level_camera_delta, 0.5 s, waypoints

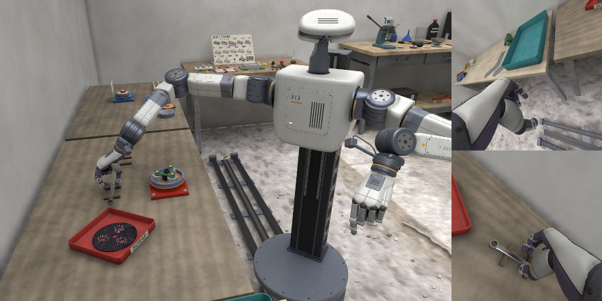R -436 661 1089, 0 100 0, -98 0 -21, 26, tips 15 26 125, 24 67 125, 6 67 125, -10 40 66, -22 39 60. L 335 543 693, 0 100 0, 66 0 76, 32, tips 15 -14 124, 15 -79 126, 6 -43 74, -9 -40 66, -21 -39 60. Base. Camera 705, 0 44 90, 100 1 0

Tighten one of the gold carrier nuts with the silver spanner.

R500532497t500500500i500499500m500499500l501500499 L500500500500500500501t500501500i500500500m500500500r500500500l500500500 B500500500
